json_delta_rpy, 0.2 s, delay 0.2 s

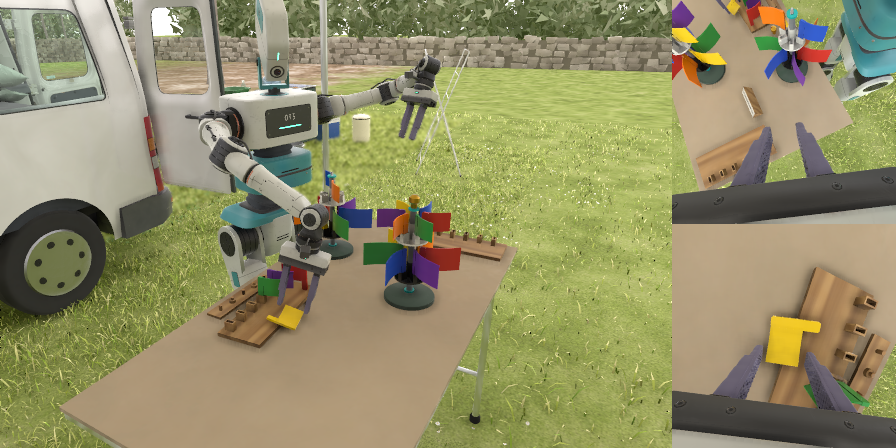R 555 -357 825, -14 -20 -97, -84 -50 23, 66. L 399 340 1159, -2 -42 -91, -100 5 1, 38. Base. Camera 1439 -1085 1527, -65 66 -38, 71 70 -1

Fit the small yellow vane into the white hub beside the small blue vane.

{"right": {"position": {"x": -0.8, "y": -0.3, "z": -2.2}}}
